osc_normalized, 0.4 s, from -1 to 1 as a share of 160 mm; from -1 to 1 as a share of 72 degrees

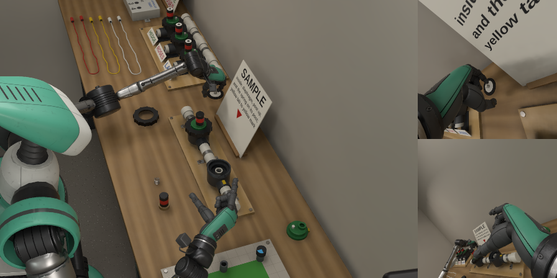R 533 -197 264, 9 99 7, 94 -10 33, 71, tips 15 -12 123, 15 105 124, 6 43 75, -10 40 66, -21 39 60. L 723 436 55, -7 26 -96, -96 -29 0, 28, tips 15 -17 125, 15 -76 125, 6 -44 74, -10 -40 66, -22 -39 60. Base. Camera 230 -1069 1317, 22 69 -69, 96 -28 3

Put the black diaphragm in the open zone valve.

[0.000, 0.000, 0.000, 0.000, 0.000, 0.000, -0.49, 0.000, 0.000, 0.000, 0.000, 0.000, 0.000, 0.000, 0.000, 0.000, 0.000, 0.000, 0.000, 0.000, 0.000, 0.000, 0.062, 0.107, 0.007, 0.076, 0.010, -0.154, 0.43, 0.000, 0.000, 0.000, 0.000, 0.000, 0.000, 0.000, 0.000, 0.000, 0.000, 0.000, 0.000, 0.000, 0.000, 0.000, 0.000, 0.000, 0.000]
